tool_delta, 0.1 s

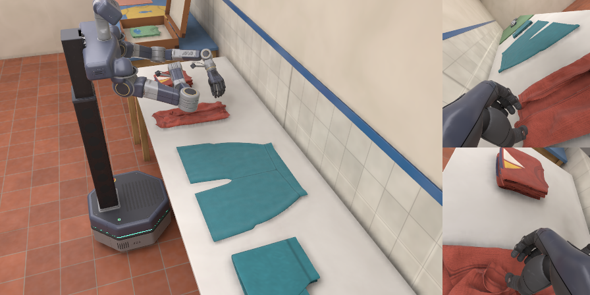R -233 1138 1883, -3 97 -24, 12 24 96, 28, tips 15 25 124, 21 68 126, 4 69 125, -13 69 122, -27 71 110. L -20 1140 1959, 10 97 -22, -40 24 89, 29, tips 15 -25 124, 21 -69 125, 4 -69 125, -13 -69 122, -28 -71 109. Base. Camera 1226, 1 62 79, 100 -1 0

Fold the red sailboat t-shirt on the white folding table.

R494498500499501502501t500501500i500500500m500499500r500500500l500500500 L498502499499499497501t500500500i500501500m500500500r500500500l500500500 B500500500
